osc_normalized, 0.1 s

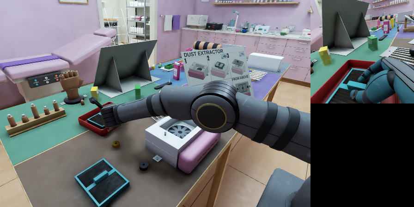R 763 80 37, 78 16 -61, 20 -98 0, 11, tips 13 23 104, 13 56 105, 5 37 60. Base. Camera 182 385 428, 61 -63 -47, -71 -70 2

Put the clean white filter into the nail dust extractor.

[0.000, 0.000, 0.044, 0.000, 0.000, 0.000, 0.73, 0.000, 0.000, 0.000, 0.000, 0.000, 0.000, 0.000, 0.000, 0.006, 0.000, 0.000, 0.000]
